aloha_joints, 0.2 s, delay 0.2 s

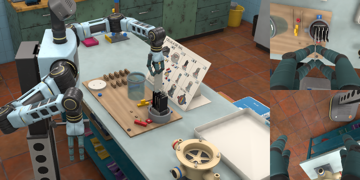R joints 109 147 -80 136 -86 115 79, 132 -491 318, 0 0 -100, 0 100 0, 112, tips 19 -66 131, 19 66 131, -19 66 131, -19 -66 131. L joints 96 23 -89 79 -85 94 -2, 524 81 304, 0 0 -100, 52 -85 0, 0, tips 18 6 130, 19 -5 131, -19 -4 130, -19 6 130. Torso joints 825. Base. Camera 248 -1570 1248, 8 84 -53, 100 -10 0
[1.675, 0.407, -1.556, 1.387, -1.488, 1.644, -0.040, 0.00, 0.018, 0.006, 0.130, 0.019, -0.005, 0.131, -0.019, -0.004, 0.130, -0.019, 0.006, 0.130, 1.897, 2.563, -1.401, 2.381, -1.507, 2.009, 1.380, 1.00, 0.019, -0.066, 0.131, 0.019, 0.066, 0.131, -0.019, 0.066, 0.131, -0.019, -0.066, 0.131, 0.825, 0.000, 0.000, 0.000]

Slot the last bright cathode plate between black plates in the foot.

[1.587, 0.419, -1.605, 1.404, -1.552, 1.548, -0.022, 0.00, 0.018, -0.014, 0.118, 0.019, 0.025, 0.109, -0.019, 0.025, 0.109, -0.019, -0.024, 0.109, 1.897, 2.562, -1.401, 2.381, -1.507, 2.009, 1.380, 1.00, 0.019, -0.066, 0.131, 0.019, 0.066, 0.131, -0.019, 0.066, 0.131, -0.019, -0.066, 0.131, 0.825, 0.000, 0.000, 0.000]
